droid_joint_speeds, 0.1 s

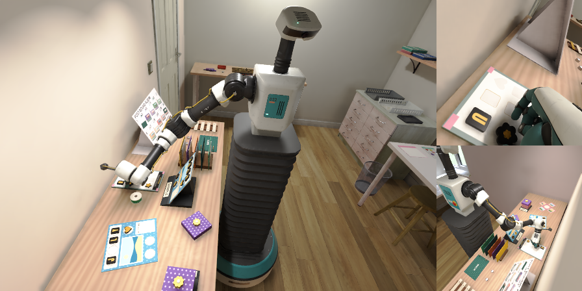R joints -4 49 62 33 -100 163, 151 -667 14, 0 -17 -98, -100 -1 0, 23, tips 16 21 106, 16 73 108, 6 44 74, -10 40 66, -21 39 60. Torso joints 440. Base. Camera 948 -231 888, -81 0 -59, -6 99 9

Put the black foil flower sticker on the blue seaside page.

[0.06, -0.06, -0.10, -0.08, 0.05, -0.04, 0.76, 0.000, 0.000, 0.000, 0.000, 0.000, 0.000, 0.000, 0.000, 0.000, 0.000, 0.000, 0.000, 0.000, 0.000, 0.000, 0.000, 0.000, 0.000, 0.00]
